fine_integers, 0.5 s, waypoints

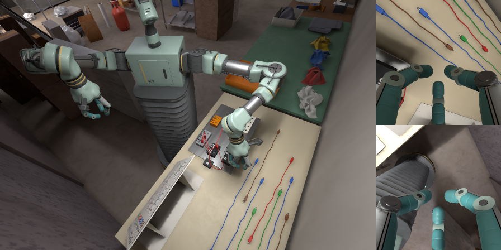R 436 -122 468, 0 0 -100, -1 -100 0, 23, tips 0 -20 147, 17 10 146, -17 9 146. L 475 465 186, 31 26 -91, 69 60 40, 20, tips 0 18 146, 16 -9 147, -15 -9 147. Base. Camera 812 343 947, -57 -17 -80, -16 98 -10
43589,-12215,46753,31410,-110,-78,2260,0,-1971,14685,1659,951,14640,-1654,948,14643,47547,46514,18554,12023,26484,5530,1964,0,1820,14641,1556,-886,14671,-1497,-876,14680,0,0,0

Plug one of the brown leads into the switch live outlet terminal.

43603,-12220,46747,31415,-108,-66,2303,0,-1980,14684,1682,973,14652,-1678,971,14656,50672,50067,12592,16896,19264,7218,1964,0,1829,14640,1585,-899,14683,-1523,-901,14694,-7,9,-4
